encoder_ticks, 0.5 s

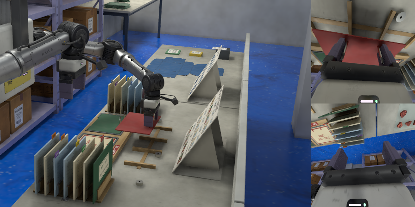R joints 106 59 -82 118 108 -105 62, 420 -280 412, 0 0 -100, 0 -100 0, 94. L joints 76 47 -90 90 80 -79 -137, 561 291 119, 0 0 -100, -2 -100 0, 85. Torso joints 368. Base. Camera 922 -1574 862, -17 93 -33, 98 20 6
3254,2725,1119,3395,3279,851,2754,94,2908,2586,1023,3073,2956,1145,484,85,368,0,0,2048

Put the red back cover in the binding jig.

3253,2725,1119,3396,3278,852,2754,94,2903,2575,993,3294,2911,1127,733,76,369,0,0,2048
